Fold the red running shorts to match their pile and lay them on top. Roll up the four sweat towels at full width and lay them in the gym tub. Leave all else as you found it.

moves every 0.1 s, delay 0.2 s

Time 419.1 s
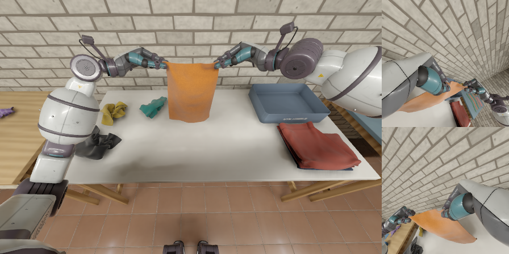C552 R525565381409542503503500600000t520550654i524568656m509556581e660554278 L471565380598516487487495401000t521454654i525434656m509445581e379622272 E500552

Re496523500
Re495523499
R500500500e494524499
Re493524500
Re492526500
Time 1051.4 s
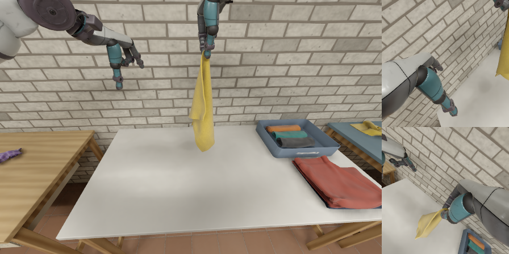C538 R510518372496600500474499597000t522548653i524570654m509555581e624487300 L443538381505597524469524408085t521514652i522371653m508446593e345522274 E500538

R500500500500512501500 L521504516512518503500t500496500i500503500
R499500500499512501500 L521503516514518503500t500491502i500506502m500500499
R500500500499512500500 L520503516515517503500t500498500i500501500m499500500e503508507
R500500500500512500500 L519503516516516504500t500498500i500502500e502507506
R500499500500512501500e491489498 L517502515516515504500t500497499i500503499e503507506
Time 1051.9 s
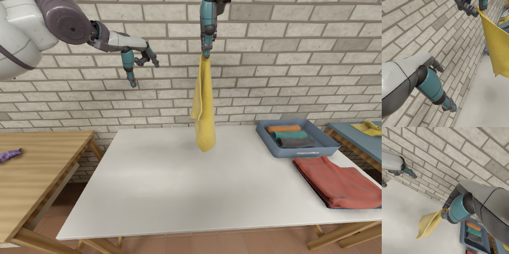C538 R510518372494600500499500600000t521548653i524570654m509555581e619481299 L454539391508590543438538432072t522505654i522379655m509446592e347526280 E500538

R500499500500512501500 L516501515516514504500t500496500e502509506
R500499500499512500500 L515501515517513503500t500491501i500508501m500500499e503509506
R500501500499512500500 L514503515518512504500t500499500i500501500m501500500e503509506
R499499500500512501500 L513500515519511504500t500497500i500503500
R500502500499512501500 L512502514519510504500t500498499i500502499m500500501
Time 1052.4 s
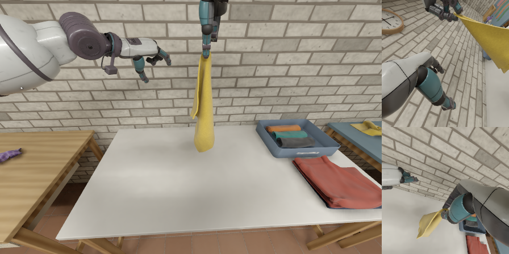C538 R510517372493600500519501598000t521548652i525570654m509555581e615477299 L462540399514576563421548460063t522499654i522385655m508446592e349530283 E500538

R501500500499511500500 L510501514519508504500t500497500i500504500
R500499500499511500500 L508500514520507504500t500496500i500504500
R499500499499512501500 L507501513520506504500t500495500i500505500
R499500500499512501500 L506502512520505505500
R500499500499512500500 L506502512520504505500t500496500i500505500
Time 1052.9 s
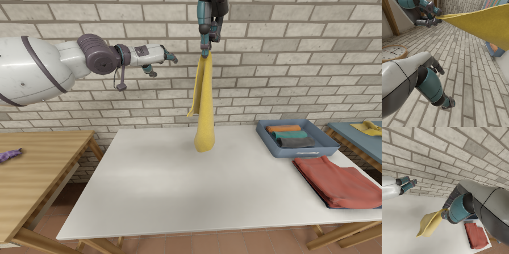C538 R510518372491600501540503591000t521548652i525570654m509555581e610474299 L468539408520551584413548491057t522496653i522390655m508446593e350534286 E500538

R500500500499512500500 L504501512520503505500t500499500i500502500
R500500500499512501500 L502502511520502505500t500490500i500510500m500500498
R500500500499512501500 L501502510521501505500t499500500i500501500m500500499
R500500500499512501500e489493500 L500502510522500506500t500498500i500503500m500501500
R500500500499512501500 L498502509522499507500t500497500i500501500m500500501
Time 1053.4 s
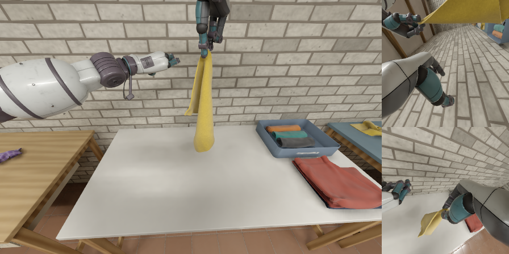C538 R510518372489599501560506580000t520548652i525570654m509555581e605471301 L470538415521520596408537513045t522488653i522399655m508445592e352546290 E500538

R500499500499512500500 L497502508523498507500t500496500i499505500
R500499499499512500500 L496502506524497508500t500496500
R500500500499512501500 L496504505524495509500t500496500i500505500
R500500500498512501500 L495503503525494509500t500496500
R500500500498511501500 L497504501526494510500t500496500i501505500
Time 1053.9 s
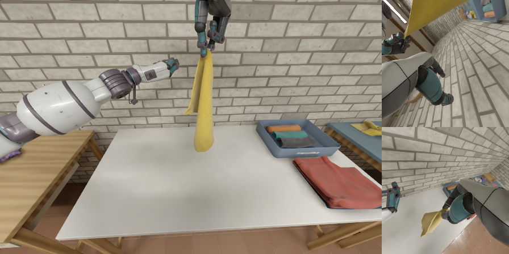C538 R510517371487599502576508564000t520548652i525570654m509555581e599468301 L469537419518483597403514521040t521485653i521402655m508446593e356566291 E500538

R500500500499511501500 L496505499526494511500t500496500i500504500
R500500500499512501500 L497506497527493511500t500496500i500505500
R500500499498512501500e489495501 L497508494527492512500t500496500
R500501500498512501500 L499510492527492513500t500496500i500505500
R500499500499512501500 L500510489527492513500t500496500e514532492
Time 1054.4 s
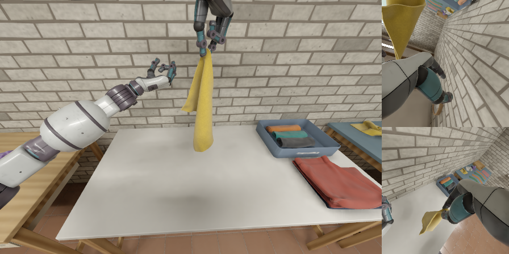C538 R510517371485599502589512543000t520548652i525570654m509555581e593466303 L467539417517440578402481508030t521478653i522409655m508446593e364592289 E500538

R500500500498512501500 L502513487528492513500t500495500i501505500e514532491
R500500500498512501500 L503515485528492514500t500495500e514531490
R501501500498512501500 L504518484528491515500t500495500e514530489
R500500500499511501500 L505521481529492515500t500498500i500502500
R500500499498511501500 L507524479529492516500t501491498i501510498m500500498
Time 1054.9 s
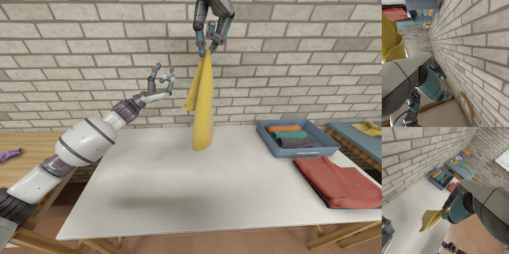C538 R510517371483599503596515524000t520548652i525570654m509555581e590465303 L468544409528416547411459481021t521472653i523415655m508446593e369604285 E500538

R500500500498512501500 L508527478528492516500t500498500i500501500m500500501
R500500500498512502500e492497500 L509530478528493516500m500500501
R500500500498511502500e490490494 L510534477528493517500i499495501m500500501
R500499500498511501500e489488493 L510534477527494516500
R500499499498511501500 L509532479524495515500
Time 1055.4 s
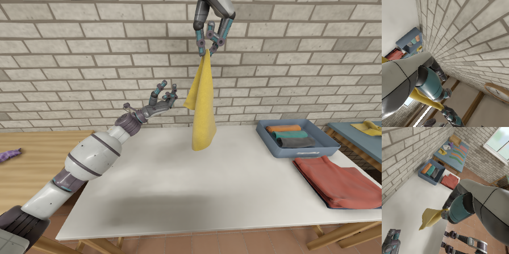C538 R510517371481598504598519502000t520548652i525570654m509555581e586464304 L474558396552415507431453446016t521468653i523417655m508446593e376618278 E500538

R500500499499509501500 L508530483520496513500
L507528487516498510500e501508493
L506521490513499508500
L504516492509499506500
L502510494506499504500
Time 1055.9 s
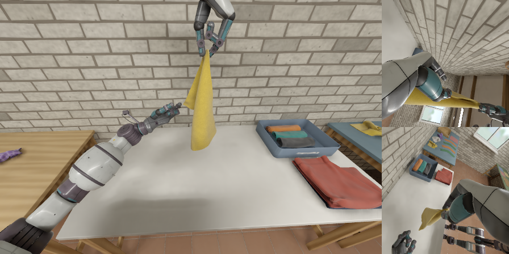C538 R510518371480598505597520487000t520548652i525570654m509555581e583462303 L479575386572433483447462424017t521469653i523416655m508446593e378625272 E500538

hold
R500500500
hold
hold
hold
